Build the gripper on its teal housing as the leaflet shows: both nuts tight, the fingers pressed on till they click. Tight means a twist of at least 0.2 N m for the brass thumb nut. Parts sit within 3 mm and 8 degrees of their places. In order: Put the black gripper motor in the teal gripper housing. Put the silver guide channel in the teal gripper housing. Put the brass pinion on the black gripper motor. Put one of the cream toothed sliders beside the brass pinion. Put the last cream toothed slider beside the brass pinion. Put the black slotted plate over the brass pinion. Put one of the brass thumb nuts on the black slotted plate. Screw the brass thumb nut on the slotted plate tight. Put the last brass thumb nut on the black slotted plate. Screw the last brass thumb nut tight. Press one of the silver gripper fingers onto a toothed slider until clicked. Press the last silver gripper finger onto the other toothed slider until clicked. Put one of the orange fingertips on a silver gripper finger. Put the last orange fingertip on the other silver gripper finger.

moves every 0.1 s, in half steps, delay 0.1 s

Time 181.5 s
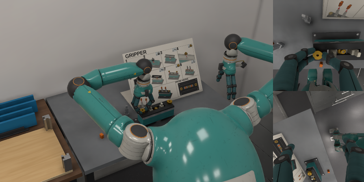C535 R605719569500600499520499402126t500425646i512574647m488574647e673680547 L508740555500600500595500531016t500517645i512484646m488484646e444686518

L500498498500618500500
L500500498500618500500e498512502
L498500500500618500500
L498500500500618500500
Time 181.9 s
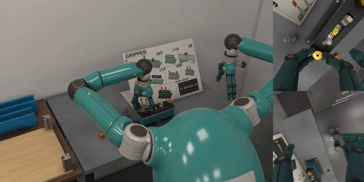C535 R605719569500600500520500402126t500425646i512574647m488574647e673681547 L508740555500600500584500446016t500517645i512484646m488484646e444689519

L498500500500618500500e500510502
L498500500498618500500
L498500502498618500500
L500500502500618500500
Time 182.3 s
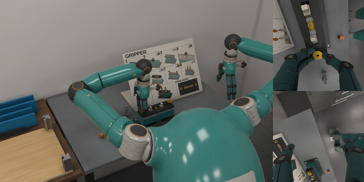C535 R605719569500600500520500402126t500425646i512574647m488574647e673681547 L508741554500600500511500401016t500517645i512484646m488484646e444691519

L500500502500618500500
L500500502500618500500e500510502
L500500502500610498500
L502500502500570500500
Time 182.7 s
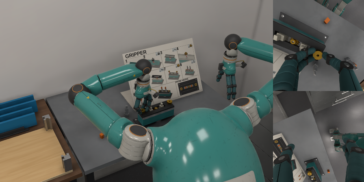C535 R605719569500600500520499402126t500425646i512574647m488574647e673681547 L508741554500600500431500428016t500517645i512484646m488484646e443695520

L502500502
L502498502500504500500
hold
L502500502
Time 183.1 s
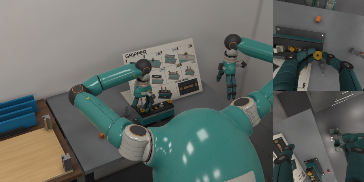C535 R605719569500600500520500402126t500425646i512574647m488574647e673681547 L508741554500600500417500444016t500517645i512484646m488484646e444696520

Lt500488496i500508497m500509497
L502498502500496500500t500496499i500503499m500503499
L502498502500492500500t500501500i500499500m500499500
L502500502500492500500t500502500i500498500m500498500
L502498500500484498500t500503499i500496500m500496500
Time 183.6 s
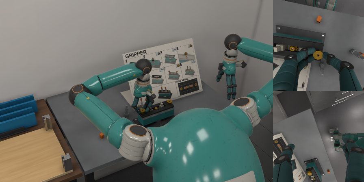C535 R605719569500600500520500402126t500425646i512574647m488574647e673681547 L508740555499600500419500442019t500519646i512483646m488483646e444696520

L502496500500448500500
L500494500500408500500e502482498
L500496500500392500500
L500500498500388500500
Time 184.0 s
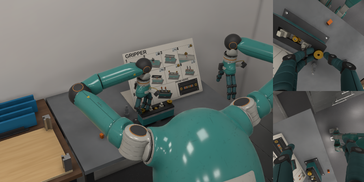C535 R605719569500600500520500402126t500425646i512574647m488574647e673681547 L508739555500600500455500411025t500522645i512480646m488480646e444694520

L502500498500388500500m500499500e498484496
L502500500502388500500t500501500i500499500
L500500500502388500500m500499500
L500500500500388500500
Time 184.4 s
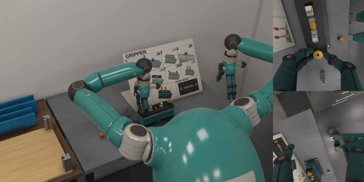C535 R605719569500600499520499402126t500425646i512574647m488574647e673681547 L508740555500600500537500407026t500522645i512479646m488479647e444691519

L500500502500388500500e500482496
L500500502500388500500
L500500500500388500500
L500502500500388500500e502482496
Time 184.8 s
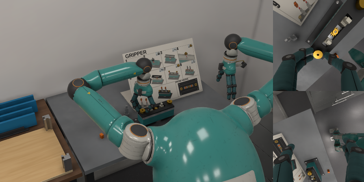C535 R605719569500600499520499402126t500425646i512574647m488574647e673680547 L508739555500600500594500466027t500523645i512479646m488479647e444688518

L500500502502388500500
L500498502502388500500
L500498500500388500500
L500500500500388500500
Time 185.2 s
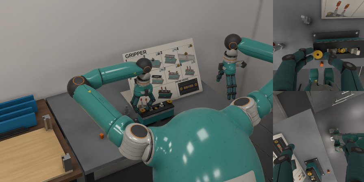C535 R605719569500600500520500402126t500425646i512574647m488574647e673681547 L508739555500600500588500548027t500523645i512479646m488479647e444684517

L500500502500388500500e504480496
L498500502500388500500
L498500500500386500500
L498500500500388500500
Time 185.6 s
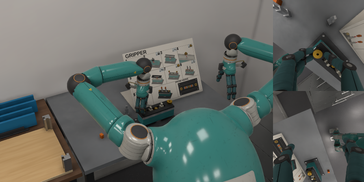C535 R605719569500600500520499402126t500425646i512574647m488574647e673681547 L508740555500600500522500597027t500523645i512479646m488479647e445681517

L498500500500388500500e504478494
L500500500500388500500
L500500498500388502500
L500500498500388502500
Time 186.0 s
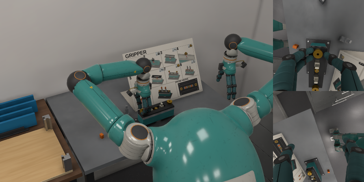C535 R605719569500600500520500402126t500425646i512574647m488574647e673681547 L508740555500600500442500581027t500523645i512479646m488479647e445677515

L500500500502388500500
L498500500502388500500e504478492
L498504498500388500500
L500506498500396500500
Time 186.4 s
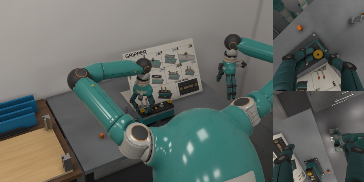C535 R605719569500600499520499402126t500425646i512574647m488574647e673681547 L508740555500600500401500510027t500523645i512479646m488479647e446673514

L500506500500434500500
L500502500
hold
hold
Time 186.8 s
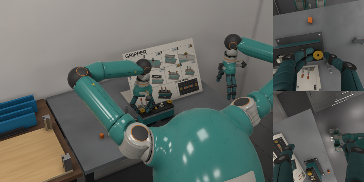C535 R605719569500600500520499402126t500425646i512574647m488574647e673681547 L508741555500600500404500471027t500523645i512479646m488479646e447672514

Lm500501500
L500500500500502500500t500496500i500504500m500505500
L500500500500506500500
L500500500500508500500m500505500
L500500500500510500500t500496500i500504500m500505500
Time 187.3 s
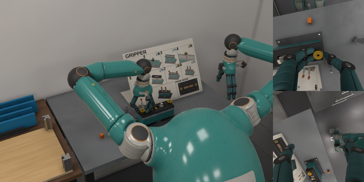C535 R605719569500600500520500402126t500425646i512574647m488574647e673681547 L508741555500600500404500474021t500520645i512482646m488482647e447672514

L500500500500522500500t500501500i500504500m500501500
L500500500500538500500i500504500
L500500500500570500500t500496499i500502499m500503499e498506502
L500500502500602500500t500489496i500506497m500508497
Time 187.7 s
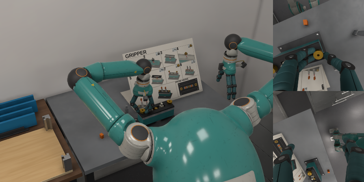C535 R605719569500600500520500402126t500425646i512574647m488574647e673681547 L508741555500600500400500497020t500521645i512483647m488483647e446673514

L500500502500616500500t500484494i500510496m500512496
L500502500498618500500t500484494i500511496m500512496
L500500500498618500500m500512495e496516504
L502500500500618500500i500511496
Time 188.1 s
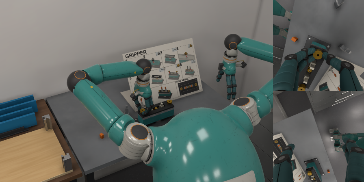C535 R605719569500600499520499402126t500425646i512574647m488574647e673680547 L508741555500600500432500574016t500518645i512484646m488485646e445677515

L502500500500618500500
L500500500500618500500
L500500500500618500500e498510502
L500500500500618500500
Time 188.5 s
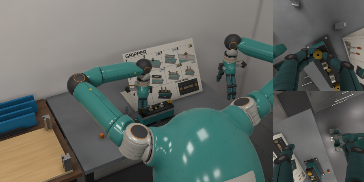C535 R605719569500600500520500402126t500425646i512574647m488574647e673681547 L508741555500600500514500599016t500517645i512484646m488485646e445681517

L500500500500618500500
L500500500500618500500
L500500500500618500500
L500500500498616500500e500512504
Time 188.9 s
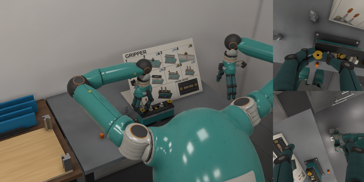C535 R605719569500600500520500402126t500425646i512574647m488574647e673681547 L508741555500600500586500551016t500517645i512484646m488485646e444684517

L500500500498618500500
L500500500500618500500
L500500502500618500500
L502500502500618500500e498512502
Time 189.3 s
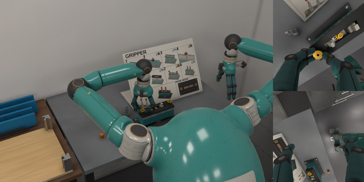C535 R605719569500600500520499402126t500425646i512574647m488574647e673680547 L508741555500600500594500466016t500517645i512484646m488485646e444688518

L500500502500618498500
L500500502500618498500
L502500502500618500500e502510504
L502500500500618500500
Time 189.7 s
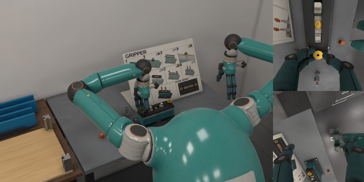C535 R605719569500600500520500402126t500425646i512574647m488574647e673681547 L508741554500600500533500406016t500518645i512484646m488485646e443691519

L502500502500618500500
L502500502498618500500
L502500502498618500500e502510504
L502500500500610500500
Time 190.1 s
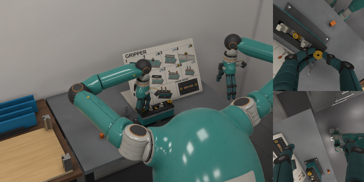C535 R605719569500600500520500402126t500425646i512574647m488574647e673681547 L508741555500600500448500415016t500518645i512484646m488485646e443694519

L502500500500568500500
L502500500500524500500
hold
hold
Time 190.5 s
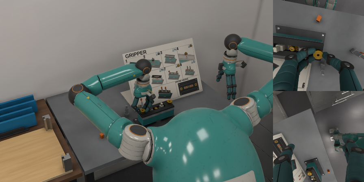C535 R605719569500600499520499402126t500425646i512574647m488574647e673681547 L508741555500600500418500443016t500518645i512484646m488485646e444695520

L502500500500498500500t500493497i500506498m500506498
L502500500500494500500t500501500i500501500m500501500
L502500500500492500500t500501500i500498500m500498500
L502500500500484500500t500502500i500497500m500497500
L502496498500448500500t500502500i500496500m500496500
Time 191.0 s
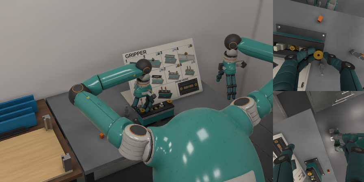C535 R605719569500600500520499402126t500425646i512574647m488574647e673681547 L508741555500600500421500439020t500520645i512483646m488484646e444695520

L502494498500408500500
L500496500500392500500e496480494
L500498500500388500500i500498500m500498500
L500498500502388500500m500498500
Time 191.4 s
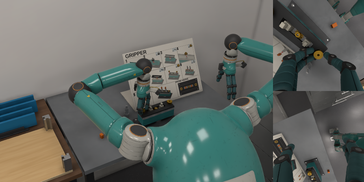C535 R605719569500600499520499402126t500425646i512574647m488574647e673681547 L508740555500600500475500403024t500522645i512480646m488481646e444693519

L500500500502388500500
L500500500500388500500t500501500e500486496
L502500500500388500500m500499500
L502500500500388500500
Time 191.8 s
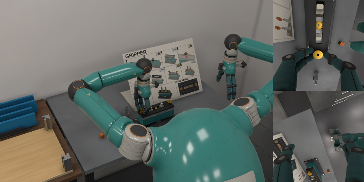C535 R605719569500600500520500402126t500425646i512574647m488574647e673681547 L508740555500600500556500417026t500522645i512479646m488479646e444690519

L500500502502388500500i500499500e498482494
L500500502502388500500
L500500500500388500500
L500502502500388500500e502482496
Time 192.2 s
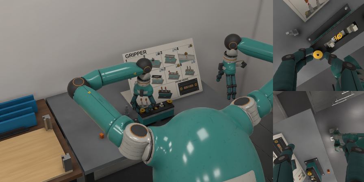C535 R605719569500600499520499402126t500425646i512574647m488574647e673680547 L508740555500600500599500487027t500523645i512478646m488478646e444686518

L500500502502388500500
L500498500502388500500
L498500500500388500500
L498500502500388500500
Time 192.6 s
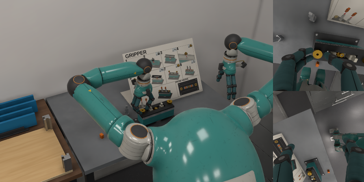C535 R605719569500600500520500402126t500425646i512574647m488574647e673681547 L508740555500600500575500566028t500523645i512478646m488478646e444683517

L500500502500388500500e504480496
L500500500500388500500
L498500500500388500500
L498500500500388500500
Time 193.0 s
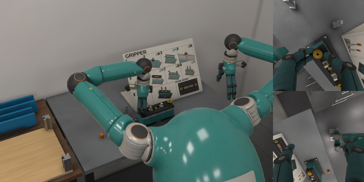C535 R605719569500600500520500402126t500425646i512574647m488574647e673680547 L508740555500600500501500600028t500523645i512478646m488478646e445680516

L498500500500388500500e502478492
L500500498502388500500
L500500498500388502500
L500500500500388500500
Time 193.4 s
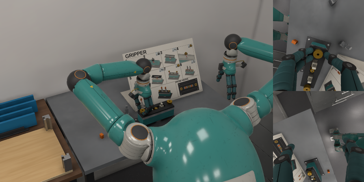C535 R605719569500600499520499402126t500425646i512574647m488574647e673681547 L508740555500600500426500567028t500523645i512478646m488478646e445676515

L500500500500388500500e506482496
L498504498500388500500
L500506498500396500500
L500504498500434500500
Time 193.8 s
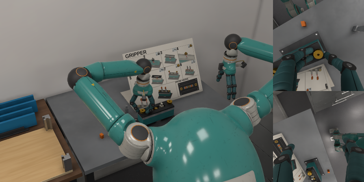C535 R605719569500600500520500402126t500425646i512574647m488574647e673681547 L508741555500600500401500490028t500523645i512478646m488478646e446672514

L500502500
hold
L500500500500500500500
L500500500
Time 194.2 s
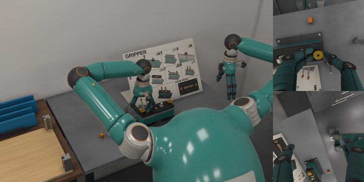C535 R605719569500600500520499402126t500425646i512574647m488574647e673681547 L508741555500600500404500471027t500523645i512478646m488479646e447672514

Lt500496500i500503500m500504500
L500500500500504500500t500495500i500504500
L500500500500506500500m500504500
L500500500500508500500t500501500i500504500m500504500
L500500500500510500500t500501500i500504500m500504500
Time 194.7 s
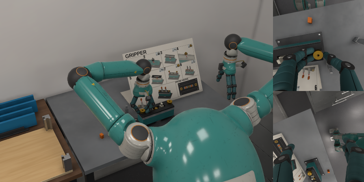C535 R605719569500600500520499402126t500425646i512574647m488574647e673681547 L508741555500600500404500473021t500520646i512481646m488482646e447672514

L500500500500522500500i500504500m500500501e500496498
L500500500500538500500t500498500i500501500m500501500
L500500500500570500500t500488496i500507497m500507497
L500502502500602500500t500479491i500514494m500515494
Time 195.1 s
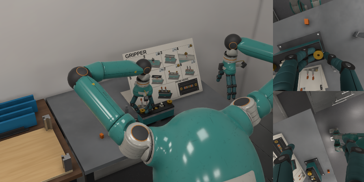C535 R605719569500600499520499402126t500425646i512574647m488574647e673681547 L508741555500600500400500490020t500521646i512483647m488483647e447672514

L500500502500614500500t500480491i500515494m500515494
L502500502500618500500e498516506
L502500502500618500500t500480490i500516493m500516493
L502498500500618500500t500477489i500518492m500518492
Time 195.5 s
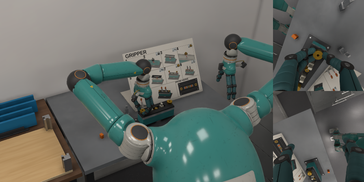C535 R605719569500600500520499402126t500425646i512574647m488574647e673681547 L508741555500600500424500565016t500517645i512484646m488485646e445676515

L502500500500618500500t500476488i500519492m500519492
L502498500500618500500e502512506
L502498500500616500500
L502498500500614500500
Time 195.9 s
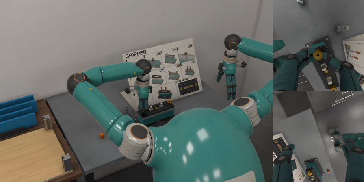C535 R605719569500600500520499402126t500425646i512574647m488574647e673681547 L508741555500600500503500600015t500517644i512484646m488485646e445680516

L502498500500602500500
L502498500500584500500
L502498500500562500500e498502500
L502498500500548500500t500482492i500515494m500515494
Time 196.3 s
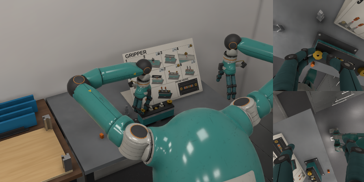C535 R605719569500600500520500402126t500425646i512574647m488574647e673681547 L508741555500600500571500571015t500517644i512484646m488485646e444684517

L500498500500542500500t500484493i500513495m500513495
L500498500500540500500t500483492i500515494m500515494
L502498500500540500500t500484493i500514495m500514495
L502498500500542500500
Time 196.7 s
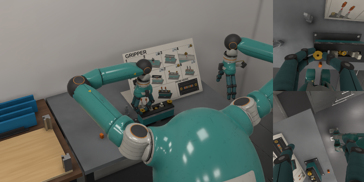C535 R605719569500600499520499402126t500425646i512574647m488574647e673680547 L508741555500600500590500543016t500517644i512484646m488485646e444684518

L500498500500542500500t500483492i500515494m500515494
L500498500500540500500t500484493i500514494m500514494
L500498500500540500500
L500498500500540498500
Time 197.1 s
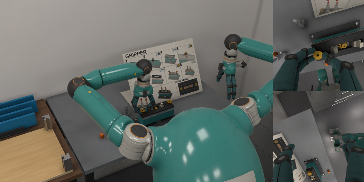C535 R605719569500600499520499402126t500425646i512574647m488574647e673680547 L508741555500600500599500513016t500517644i512484646m488485646e444686518

L502498500500540498500e500502500
L502498500500540500500
L502498500500542500500t500483492i500515494m500515494
L500498500500542500500t500480491i500517493m500517493
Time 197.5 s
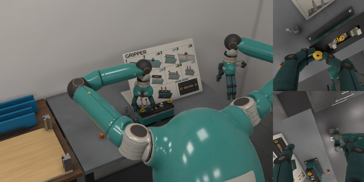C535 R605719569500600500520499402126t500425646i512574647m488574647e673681547 L508741555500600500598500483016t500517644i512484646m488485646e444687518

L500498500500540500500t500478489i500519492m500519492
L502498500500540500500t500479490i500518492m500518492
L502498500500540500500t500484494i500513495m500514495e500498500
L500498500500542500500t500483493i500514494m500515494
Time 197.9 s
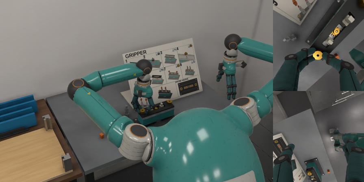C535 R605719569500600500520500402126t500425646i512574647m488574647e673681547 L508741555500600500588500453015t500517644i512484646m488485646e444688518

L500498500500542500500t500480491i500517493m500517493
L502498500500540500500t500477489i500518492m500518492
L502498500500540500500t500476488i500519491m500519491
L500498500498542500500
